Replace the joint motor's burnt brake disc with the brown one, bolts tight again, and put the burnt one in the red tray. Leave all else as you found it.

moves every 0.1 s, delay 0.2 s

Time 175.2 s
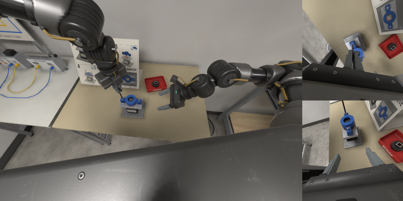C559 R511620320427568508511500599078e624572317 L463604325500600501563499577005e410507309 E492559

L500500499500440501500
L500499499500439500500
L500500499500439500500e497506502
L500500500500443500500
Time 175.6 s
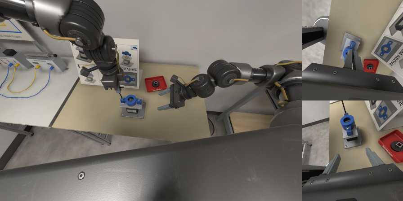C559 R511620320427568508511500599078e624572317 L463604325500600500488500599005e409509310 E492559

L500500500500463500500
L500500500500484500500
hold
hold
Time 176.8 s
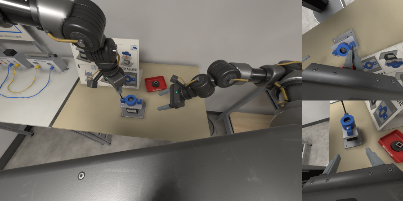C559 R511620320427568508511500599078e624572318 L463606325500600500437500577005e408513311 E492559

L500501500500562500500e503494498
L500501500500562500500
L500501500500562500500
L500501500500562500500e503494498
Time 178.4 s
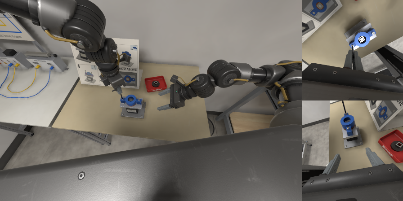C559 R511620320427568508511500599078e624572318 L463606325500600500551500414005e413503308 E492559

L500501500499561500500
L500501500499561500500
L500501499500561500500
L500501499500562500500e505494498
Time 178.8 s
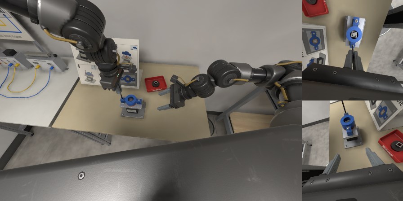C559 R511620320427568508511500599078e624572318 L463606325500600500471500404005e415500307 E492559

L500502499500562500500
L500502500499558500500
L500501500499539500500
L500501500499518500500
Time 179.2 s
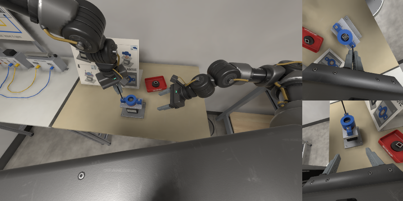C559 R511620320427568508511500599078e624572318 L463606325500600501410500456005e417498306 E492559

hold
hold
hold
L500497500500493500500e500496497
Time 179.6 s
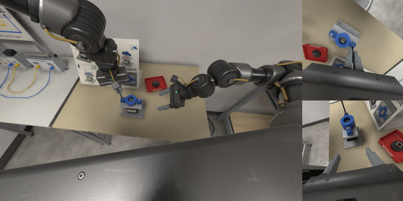C559 R511620320427568508511500599078e624572318 L463606325500600500402500480005e417498306 E492559

L500493500500484500500
L500493500500467500500
L500496500500452500500
L500499500500442500500e494505502
L499500500500440500500
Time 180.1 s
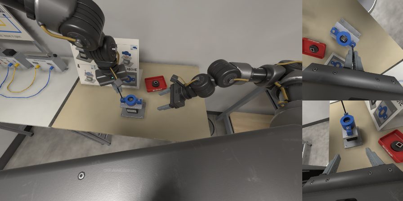C559 R511620320427568508511500599078e624572318 L463604325500600500408500460005e417496305 E492559

L500500500500440500500
L500500500501440500500e496505503
L500500500501440500500
L500500500500440500500
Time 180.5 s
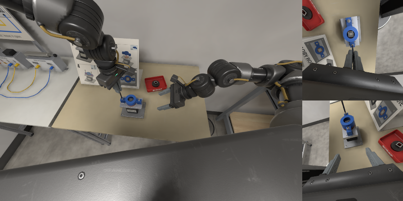C559 R511620320427568508511500599078e624572317 L463603325500600499464499407005e415499306 E492559

L500500500500440500500e497506502
L500500500500440500500
L500500500500440500500
L500500500500440500500e497505502
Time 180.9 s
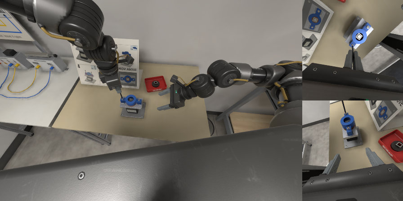C559 R511620320427568508511500599078e624572318 L463604325500600500542500409005e413501307 E492559

L499500500500439500500
L500500500500440500500
L500500500500440500500e498506503
L499500500500440501500
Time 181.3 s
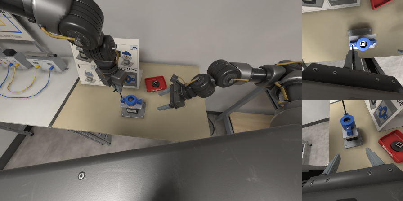C559 R511620320427568508511500599078e624572318 L463604325500600500595500468005e412503308 E492559

L500500500500440500500
L500501499500440500500e497506502
L500500499500439500500
L499500499500439500500
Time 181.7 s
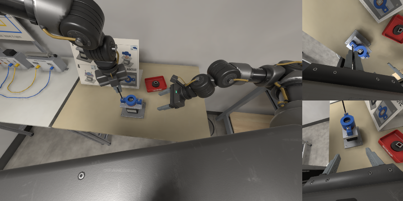C559 R511620320427568508511500599078e624572317 L463604325500600500589500546005e410506309 E492559

L500500500500440500500e498505502
L500500500500440500500
L500500500499440500500
L500500499499440500500e497506502
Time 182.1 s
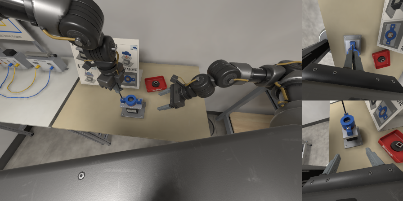C559 R511620320427568508511500599078e624572318 L463604325500600500527500596005e409508310 E492559

L500500499500439500500
L500500499500443500500
L500500499500462500500
L500500500500483500500
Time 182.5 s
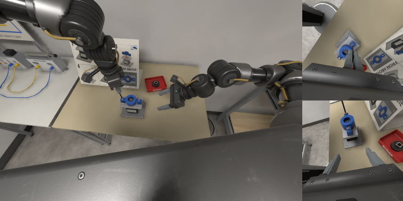C559 R511620320427568508511500599078e624572317 L463604325500600500449500586005e408510310 E492559

hold
hold
hold
L500502500
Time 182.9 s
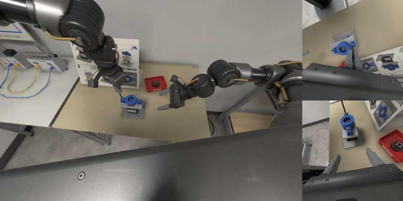C559 R511620320427568508511500599078e624572317 L463604325500600500423500564005e408512311 E492559

L500503500
L500505500
L500505500500503500500
L500503500500522500500e502497499
L500503500500543500500
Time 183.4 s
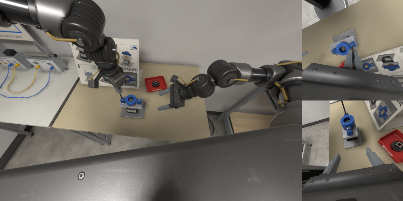C559 R511620320427568508511500599078e624572317 L463605325500600500424500565005e408513311 E492559

L500501500500556500500
L500501500500559500500e502493498
L500501500500560500500
L500501500500560500500
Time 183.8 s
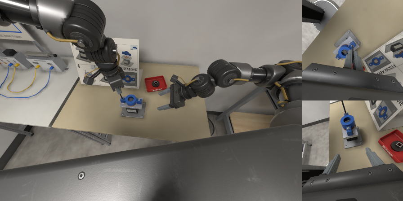C559 R511620320427568508511500599078e624572318 L463606325500600500460500592005e409511311 E492559

L500501500500559500500
L500501500500559500500e503494498
L500501500500560500500
L500501500500560500500
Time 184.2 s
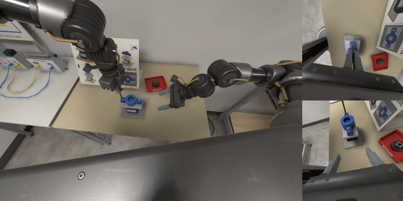C559 R511620320427568508511500599078e624572318 L463606325500600500539500592005e410509310 E492559

L500501500500560500500e504494498
L500501500500559500500
L500501500500560500500
L500501500500560500500e504496499
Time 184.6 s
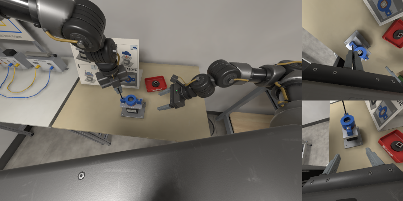C559 R511620320427568508511500599078e624572318 L463606325500600500593500537005e411507309 E492559

L500501500499559500500
L500501500499559500500e504494498
L500501500500559500500
L500501500500560500500
